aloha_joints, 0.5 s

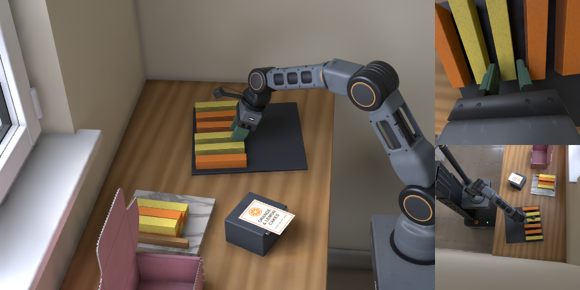R joints 34 28 86 22 49 -53, 554 -272 43, 42 5 -91, 12 -99 0, 35. Torso joints 333. Camera 388 1377 1292, 11 -78 -61, -99 -9 -6
[0.597, 0.487, 1.500, 0.380, 0.851, -0.924, 0.37, 0.333]

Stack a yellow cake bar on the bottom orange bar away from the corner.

[0.592, 0.506, 1.511, 0.391, 0.818, -0.935, 0.33, 0.333]
